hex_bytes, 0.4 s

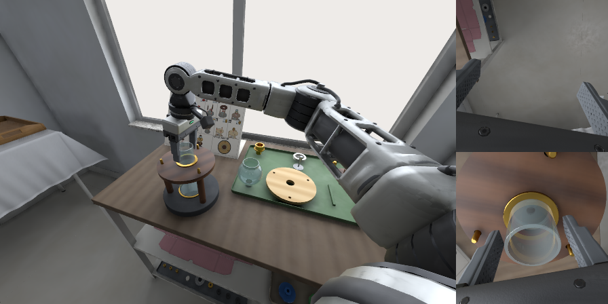R -131 271 400, -13 99 5, -40 0 -92, 68. L -372 -7 2, 0 100 1, -64 1 -77, 110. Base. Head -31 35. Camera 464, 0 57 82, 100 0 0

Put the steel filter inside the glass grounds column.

7E180072B800800800610800800800800800800000800800800800800
